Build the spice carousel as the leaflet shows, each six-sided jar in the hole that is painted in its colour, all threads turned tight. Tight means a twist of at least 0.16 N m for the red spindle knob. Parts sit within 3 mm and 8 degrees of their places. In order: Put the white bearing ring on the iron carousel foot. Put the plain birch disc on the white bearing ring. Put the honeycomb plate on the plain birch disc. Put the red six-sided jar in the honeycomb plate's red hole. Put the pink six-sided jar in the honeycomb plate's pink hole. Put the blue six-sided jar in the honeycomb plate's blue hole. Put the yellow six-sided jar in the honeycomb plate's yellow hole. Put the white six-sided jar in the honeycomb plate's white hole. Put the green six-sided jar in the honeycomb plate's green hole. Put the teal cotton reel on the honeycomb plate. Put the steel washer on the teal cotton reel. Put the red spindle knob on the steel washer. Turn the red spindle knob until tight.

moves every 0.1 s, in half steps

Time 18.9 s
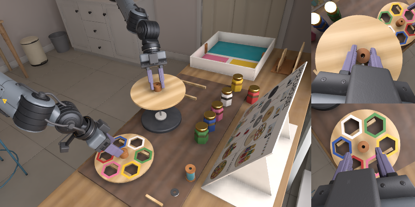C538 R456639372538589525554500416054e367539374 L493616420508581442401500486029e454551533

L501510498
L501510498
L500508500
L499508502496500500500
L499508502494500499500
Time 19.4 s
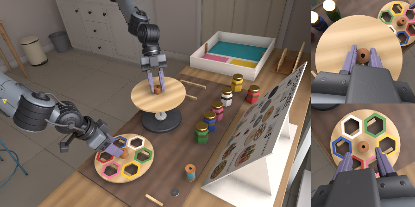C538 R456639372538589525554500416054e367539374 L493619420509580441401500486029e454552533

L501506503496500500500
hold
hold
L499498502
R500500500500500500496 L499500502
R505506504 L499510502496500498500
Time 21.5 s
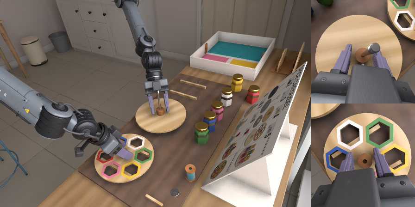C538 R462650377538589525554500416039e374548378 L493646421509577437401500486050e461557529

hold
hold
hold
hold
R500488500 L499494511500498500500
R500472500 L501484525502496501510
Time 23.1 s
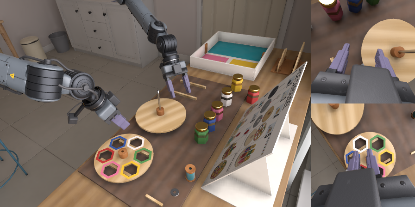C538 R465621381536590524554500416018e368539373 L516637436520582446406500465060e462554536

hold
R495508496500500500536 L500488500500498500500
R487520490 L504474502502496501500
R478538481501500498500 L520462505504490502500
R473554474 L543456507505484503500
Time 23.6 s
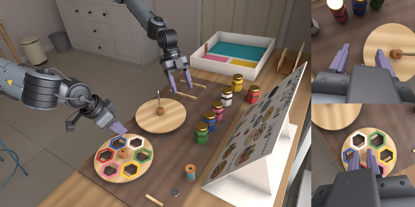C538 R462627378536590524555500416025e367539374 L519631437522583449409500460060e460553536

R468558469502500496500 L571472509505482503500
R469556472 L595494514505482503500
R477542478 L603506516505484503500
R486526487 L603510516505484503500
R493512492 L601510515505482503500e540532457
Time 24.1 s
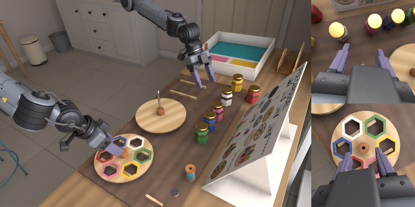C538 R455639372538589525555500416054e367539375 L545630440528586457416500445060e468560530

L599510516505482503500
L601510516505484504500
L602510517505484504500
L601508515505484503500
L599508516505484503500
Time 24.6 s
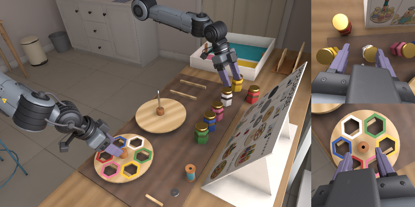C538 R455639372538589524555500416054e367539375 L573633445531589466426500432060e482568517

L592508517505484504500
L580506513505486504500
L556504509504490502500
L533504505502494501500
L514502504
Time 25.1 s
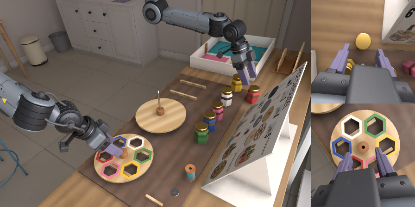C538 R455639372538589525555500416054e367539375 L589634447532590471433500426060e495571509

hold
hold
hold
R506508505501500498496
R515518509
R524532516500500500500
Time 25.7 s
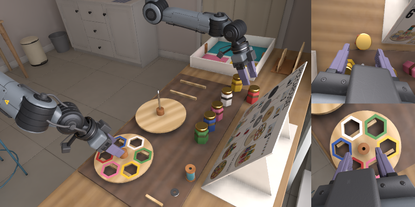C538 R457641373538589525555500416054e368541375 L589634447532590471433500426060e496571509

R529542518
R522536515
R513526510
R504516502
R500510500500500500468
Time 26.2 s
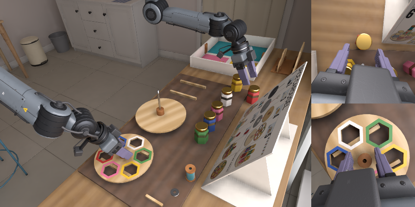C538 R462649376538589525555500416050e374547378 L589634447532590471433500426060e495571509

R500506500
hold
hold
R500490500
R500474500
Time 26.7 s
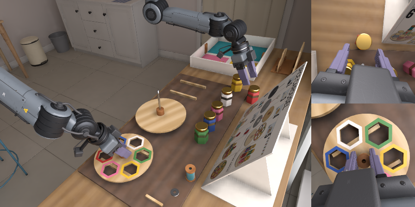C538 R462649376538589525555500416029e374547378 L589634447532590471433500426060e495571509

R500448500499500502500
R500424500
R503408504499500502500e472466489
R506402512
R519410529499500502500
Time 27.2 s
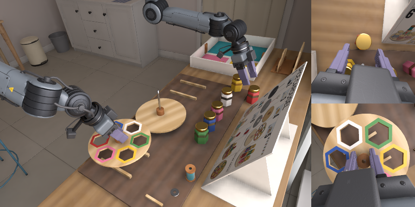C538 R462628377537590524554500416029e367539375 L589634447532590471433500426060e496570509

R535422547
R548442567499500502500
R555462577 L502500501
R558476583
R558480583499498502500
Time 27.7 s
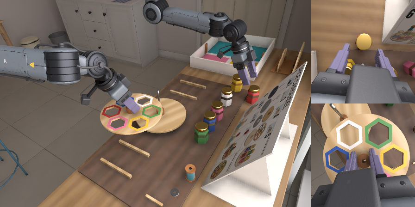C538 R475614396536591523554500416029e374547376 L589634447532590471433500426060e496570509

R558482583e563564541
R560482584499500502500e566560551
R557482585e569554555
R556484579e566544551
R547498564499500502500e549528527
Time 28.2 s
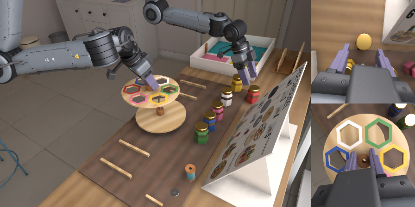C538 R491609418534591522554500416029e392562389 L589634447532590471433500426060e496571509

R532512548e530512497
R517522526e512500470
R504524506e502494459
R499518497e500494467
R499510497500500500500e500496482
